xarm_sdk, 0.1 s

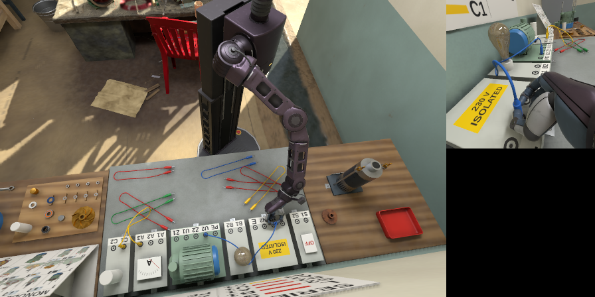R 562 -345 79, 61 -44 -65, -60 -80 -1, 2, tips 14 27 92, 16 46 93, 6 37 53, -9 36 47, -18 35 43. Base. Camera 488 -614 1026, -31 34 -89, 69 72 3
arm.set_servo_cartesian([562.2, -345.4, 79.0, -178.8, -49.1, -37.4])
arm.set_gripper_position(26)
arm.move_thumb(14.3, 26.6, 92.0)
arm.move_index(15.8, 46.0, 92.6)
arm.move_middle(5.6, 37.4, 53.0)
arm.move_ring(-8.7, 36.2, 47.1)
arm.move_little(-18.5, 35.5, 42.5)
base.move(0.0, 0.0, 0.0)

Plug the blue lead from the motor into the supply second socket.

arm.set_servo_cartesian([562.3, -344.1, 70.3, -178.7, -49.0, -37.5])
arm.set_gripper_position(0)
arm.move_thumb(15.3, 47.6, 73.0)
arm.move_index(21.9, 20.5, 68.2)
arm.move_middle(5.6, 37.5, 53.1)
arm.move_ring(-9.0, 35.5, 47.0)
arm.move_little(-18.2, 35.5, 42.4)
base.move(-0.1, -0.1, 0.0)
